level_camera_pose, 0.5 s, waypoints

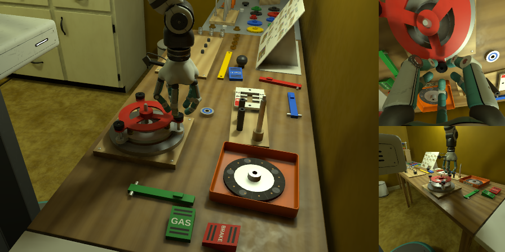R -20 487 803, 0 100 0, 99 0 15, 40, tips 0 -28 146, 27 -8 146, 17 23 146, -16 23 146, -27 -9 147. Camera 613, 1 56 83, 100 -2 0
R495622451500600500599500515040t500500500i500500500m500500500r500500500l500500500

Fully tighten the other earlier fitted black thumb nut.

R495628451500600500597500523040m501501500r500499500l501500499
